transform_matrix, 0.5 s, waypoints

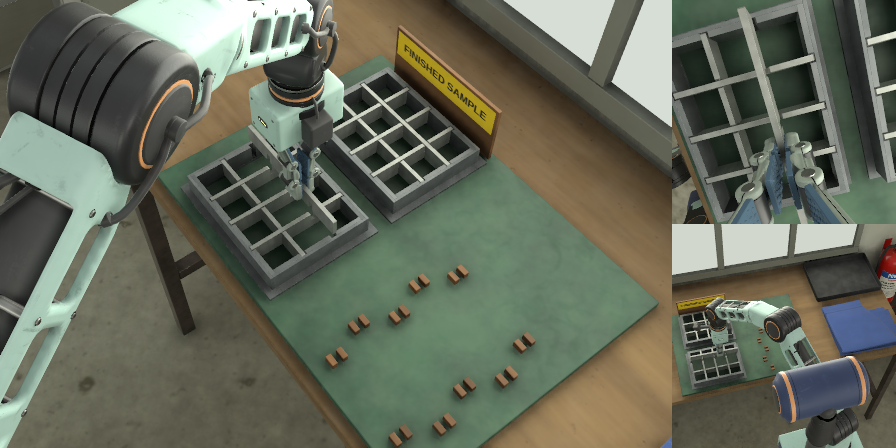R 570 271 84, 0 3 -100, 100 -2 0, 5. Base. Camera 214 -262 905, 35 45 -82, 79 -62 0
matrix: 0.023 1.000 -0.001 0.570 0.999 -0.023 0.029 0.271 0.029 -0.002 -1.000 0.084; gripper: 0.005
base: 0.000 0.000 0.000

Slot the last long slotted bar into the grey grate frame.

matrix: 0.022 1.000 0.002 0.570 0.999 -0.022 0.035 0.275 0.035 0.001 -0.999 0.082; gripper: 0.000
